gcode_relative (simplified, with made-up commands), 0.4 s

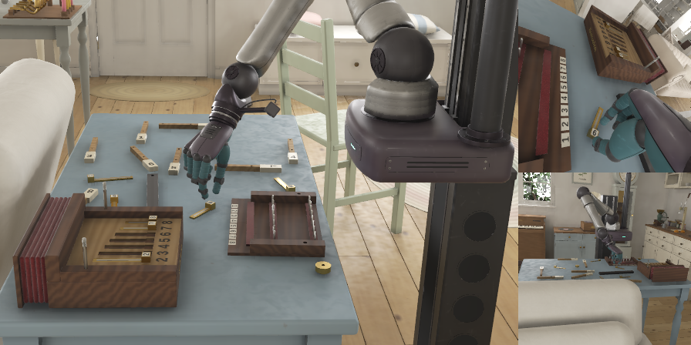R 420 -46 821, 2 3 -100, 59 81 4, 11, tips 15 29 125, 15 65 125, 6 43 74, -10 40 66, -22 40 59. Base. Camera 397 1419 1431, -5 -93 -36, -100 4 2

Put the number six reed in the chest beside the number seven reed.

G91 G1 X0.8 Y1.2 Z-17.2 A0.0 B0.0 C0.0 S10.1
